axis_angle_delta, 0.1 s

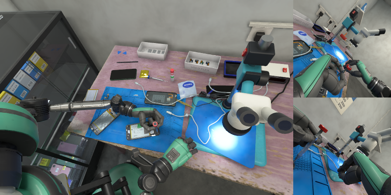R 494 46 50, 61 10 -79, 76 24 61, 0, tips 13 40 123, 21 48 125, 4 50 125, -12 51 122, -28 53 109. L 420 141 81, -2 -99 -14, -100 1 1, 0, tips 19 -38 105, 19 -54 107, 7 -45 63, -10 -43 56, -22 -41 51. Camera 362 -77 694, 13 52 -84, 88 -45 -15

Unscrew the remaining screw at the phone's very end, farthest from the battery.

right position: 0.0 0.0 0.0; gripper: 0.0; thumb: 0.2 0.3 0.0; index: 0.0 0.2 0.0; middle: 0.0 0.0 0.0; ring: 0.0 0.0 0.0; little: 0.0 0.1 0.0
left position: 0.2 0.1 -0.2; rotation: -0.06 -0.03 1.00 7.5; thumb: 0.1 -1.5 -0.9; index: 0.3 1.5 -1.1; middle: 0.0 0.0 0.0; ring: 0.0 0.0 0.0; little: 0.1 0.0 0.1
